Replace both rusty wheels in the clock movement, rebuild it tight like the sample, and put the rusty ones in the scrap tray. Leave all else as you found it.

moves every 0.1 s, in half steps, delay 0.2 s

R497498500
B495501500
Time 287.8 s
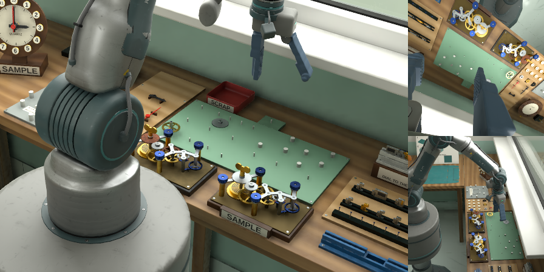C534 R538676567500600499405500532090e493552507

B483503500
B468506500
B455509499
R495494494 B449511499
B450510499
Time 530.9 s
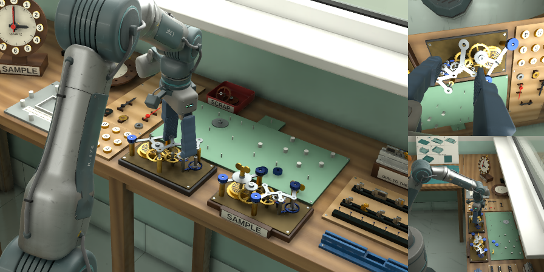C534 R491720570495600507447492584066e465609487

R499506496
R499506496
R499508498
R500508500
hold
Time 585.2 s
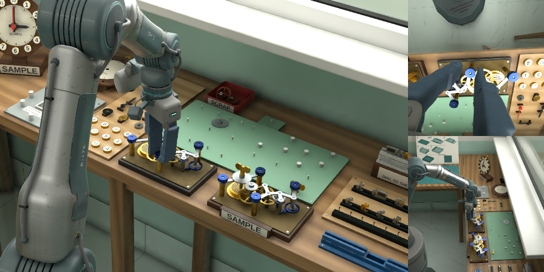C534 R484721557500600499440501580029e459605480

R536484548508486494500
R544490562508484491500
R551494572510482490500
R557496580512480489500
R560496583513478488500
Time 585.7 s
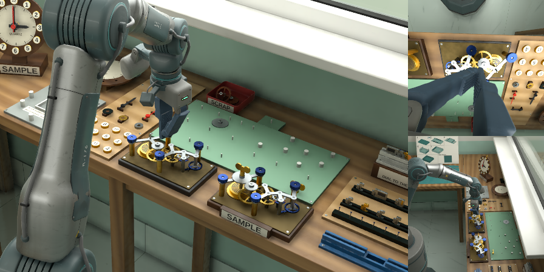C534 R491715568504600505433499574000e461607484

R560498583515478486500
R560510583515478486500
R558522581512478486500
R556530578512478486500
R551530574512480486500
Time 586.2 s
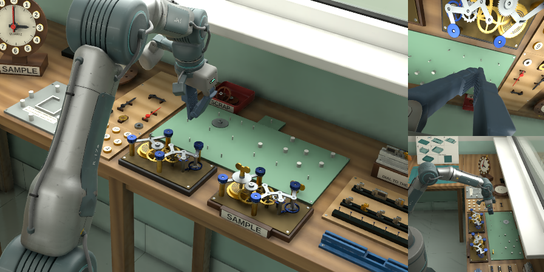C534 R506716590512598517419499559000e468616496

R546526565512482486500
R539522556510486487500
R531516542507490490500
R523512530505492494500
R512504516
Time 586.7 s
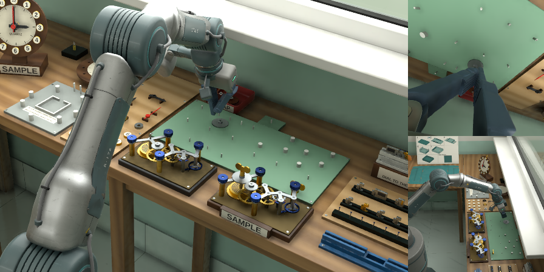C534 R521725610519594529410505543000e475630509

R504500505503498498500
hold
hold
hold
hold
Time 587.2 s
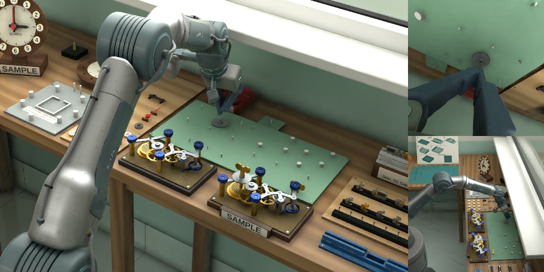C534 R523727613521593531409506541000e476631511

hold
R496508495497500502500
R494520495494500505500
R498522497
R499516498
R498506497
R498504497
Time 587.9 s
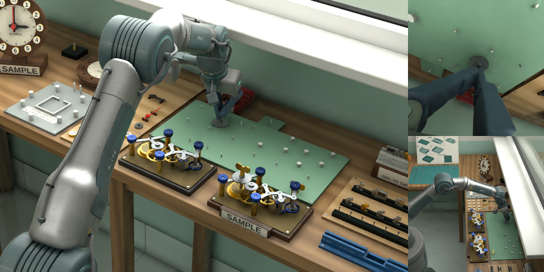C534 R523731613519594529409506541000e477633512

hold
R499502498
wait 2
R500502487497500500500
R502502476494500502500
R502502463492500506500
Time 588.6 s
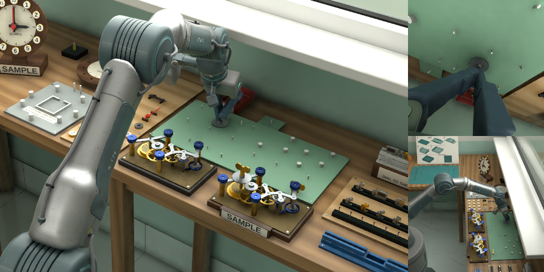C534 R522731613519594529409506541000e477633512

R503502458489500508500
R502504449484500509500
R501504442484502512500
R504504435488514511500
R508502431496528508500
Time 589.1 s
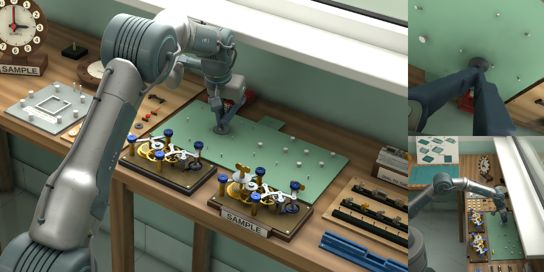C534 R523732603513597519409504540000e479631509

R514502432506542505500
R521500434515554504500
R525502436510558507500
R526502438502558513500
R520504443498552514500
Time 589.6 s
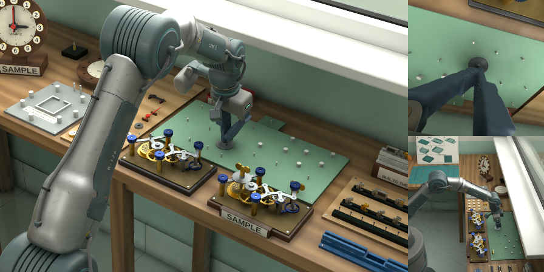C534 R526732587512598518424497565000e479623501

R512504446498546511500
R503502450499540508500
R496502458501534504500
R495502466502528503500
R495502474500520503500
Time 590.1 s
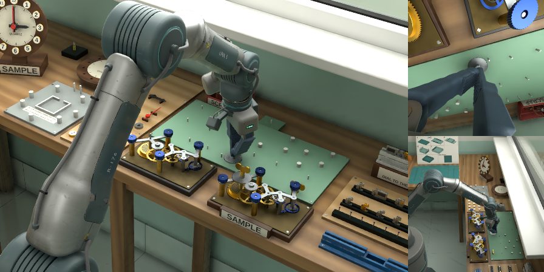C534 R531732573509598515462490592000e481619494

R498502487498512501500
R498502494500504500500
hold
hold
hold
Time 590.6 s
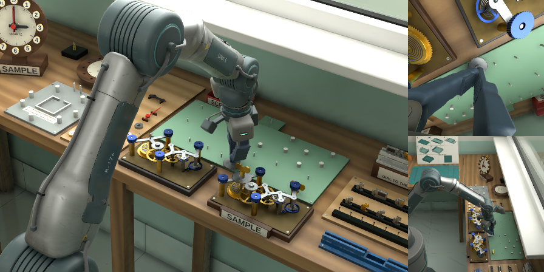C534 R530732568509599514477488597000e480617491

R497492500
R498484501500502500500
R501484504501516502500
R501490504504532505540
R502498506506550505540
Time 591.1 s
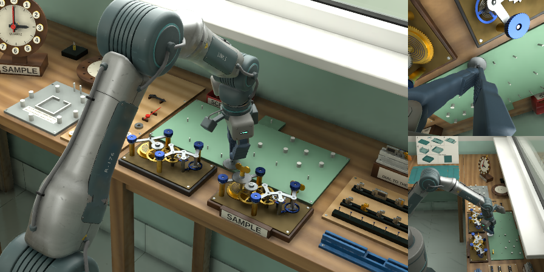C534 R530730568509599514482488598000e480616490

R504500509508562507540
R504500509509566508540
R503502508510564510523
R501502504509554508500
R500504503506542505500
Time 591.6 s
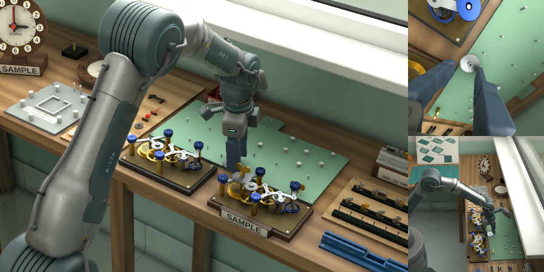C534 R531731570510598515531482594046e480617492

R500502500504524502500
R499498498
hold
hold
hold
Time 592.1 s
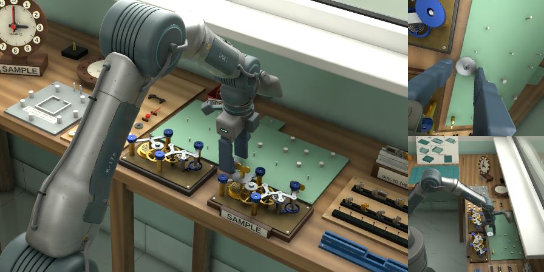C534 R532732571511598516554480582047e481618492

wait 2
R500502497
R503508498
R502508499
R499506498
R498506497
R496506495
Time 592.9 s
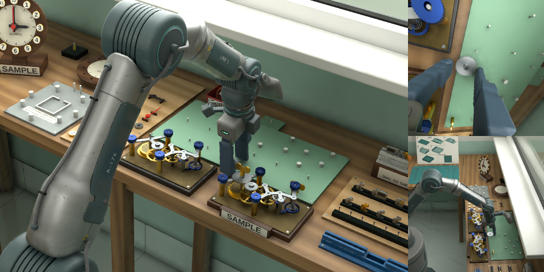C534 R532733571511598516554481582047e481618492

hold
hold
hold
R499498498500500500489
hold
hold
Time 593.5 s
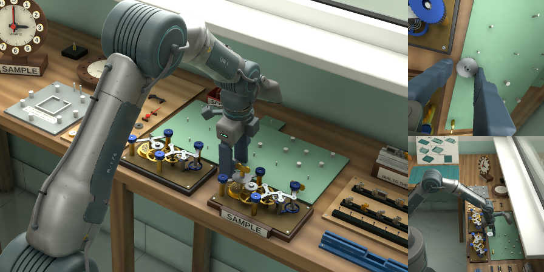C534 R532735570511598516554481582047e481618493

hold
hold
hold
R499498498500500500497
R499498498500500500497
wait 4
R498490497
R496482498500496500500
R493476498498484497500
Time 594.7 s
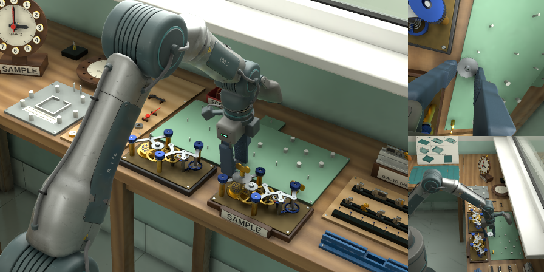C534 R532735570511598516554481582039e481618493

R489476498494468495500
R479472498489452496500
R473470498488442494500
R469468498488434494500
R465468496486430495500
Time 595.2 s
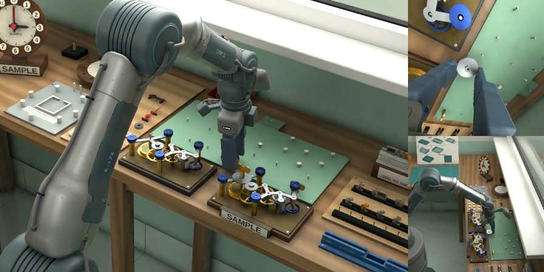C534 R528728570509599513523485596039e478616491

R463468498485428496500
R460468497485426496500
R460470497488426497500
R463468498489426498500
R463468498488426501500
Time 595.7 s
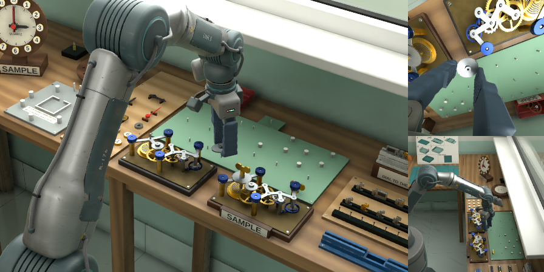C534 R519721570507600506462497593039e474614490

R460470497487426502500
R460472497487426502500
R459474498490426503500
R458478497490428503500
R455484496489426506500
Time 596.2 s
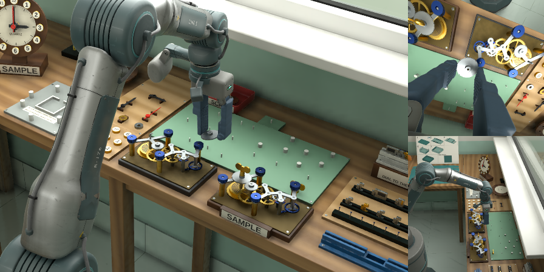C534 R509713569504600500412504547039e470612489

R455494496489426506500
R455502496490426507500
R453506498490426507500
R453508498490426510500
R453510498491428512500
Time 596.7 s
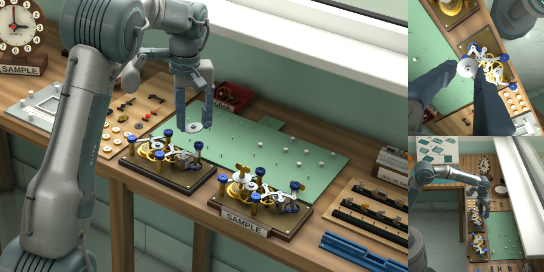C534 R496712569502600492404499472039e465612490

R455508496493428510500
R455508496494426512500
R455508496492428513500
R458508497492432513500
R459506498495438514500
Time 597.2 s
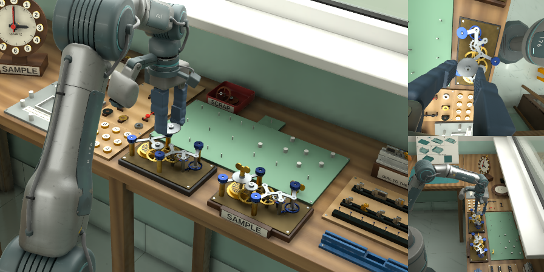C534 R484715568499599485444487418039e461613494

R466504498497448512500
R475504496497460510500
R486502498499476506500
R496498498
R500496497500500500500
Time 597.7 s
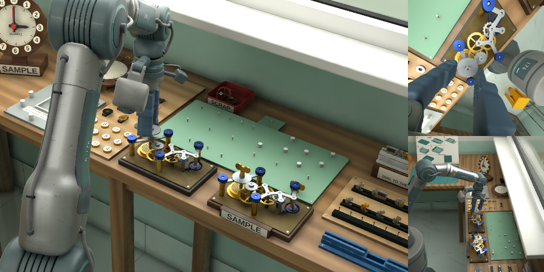C534 R476717568497598480484480403039e459614496

hold
hold
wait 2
R502502499
R502506499
R500508497
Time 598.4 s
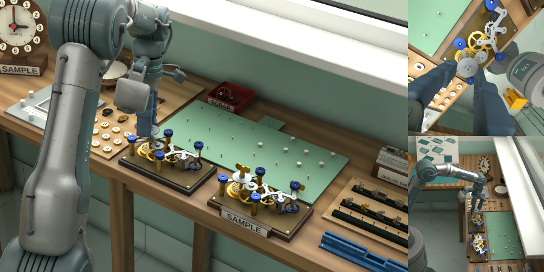C534 R476717568497598480485480403039e459614496

R499508498
R499506498
R500504500
R499502498
R499500498500498500497
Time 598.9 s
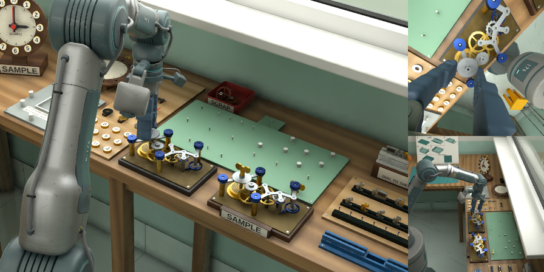C534 R476719568497598480485480403039e459615497

R499498498500498500497
hold
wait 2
R499504498
R499510498
R499512498
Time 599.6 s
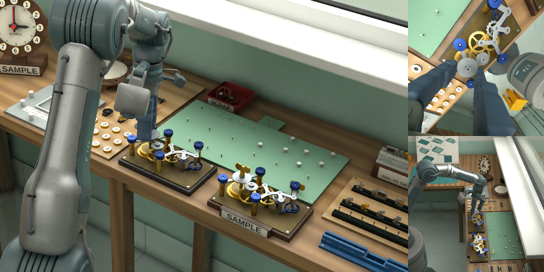C534 R476720568497598480486480403039e459615497

R500508500
hold
R499498498500500500497
R499498498500500500497
hold
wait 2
